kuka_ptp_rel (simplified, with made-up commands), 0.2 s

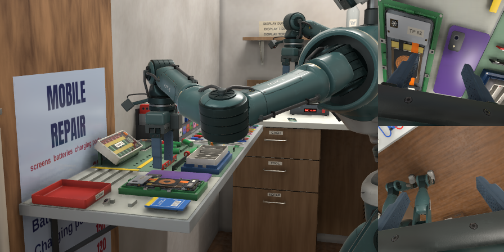R joints 101 78 -76 119 -75 110 -136, 346 -348 1101, 1 0 -100, 0 -100 0, 110. L joints 57 64 -51 107 79 -103 53, 430 338 960, 0 0 -100, 26 -96 0, 72. Torso joints 402. Base. Camera -188 1239 1230, 51 -84 -17, -86 -52 -1

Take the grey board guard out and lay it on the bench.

R: PTP_REL {A1 -0.03, A2 0.01, A3 -0.02, A4 -0.05, A5 -0.03, A6 -0.02, A7 -0.07}
L: PTP_REL {A1 -0.50, A2 2.22, A3 0.68, A4 -5.41, A5 -0.25, A6 1.44, A7 -7.26}
